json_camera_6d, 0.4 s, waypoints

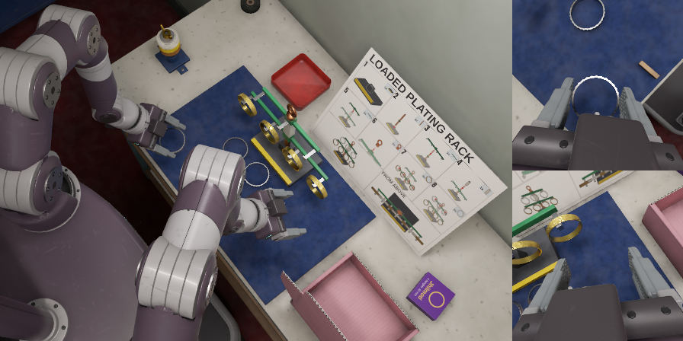R 81 98 1294, 64 4 77, 31 90 -31, 80. L -203 -75 1414, 52 29 80, -32 94 -14, 64. Base. Camera 1387, 1 -34 -94
{"right": {"position": [0.081, 0.098, 1.294], "rotation": [0.702, -0.431, -0.566, 0.306, 0.901, -0.306], "gripper": 0.080}, "left": {"position": [-0.203, -0.075, 1.414], "rotation": [0.790, 0.184, -0.585, -0.319, 0.938, -0.137], "gripper": 0.064}, "base": [0.000, 0.000, 0.000]}

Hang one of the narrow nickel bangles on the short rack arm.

{"right": {"position": [0.081, 0.097, 1.294], "rotation": [0.703, -0.432, -0.566, 0.307, 0.901, -0.306], "gripper": 0.080}, "left": {"position": [-0.146, -0.071, 1.380], "rotation": [0.619, 0.541, -0.570, -0.486, 0.833, 0.263], "gripper": 0.052}, "base": [0.000, 0.000, 0.000]}
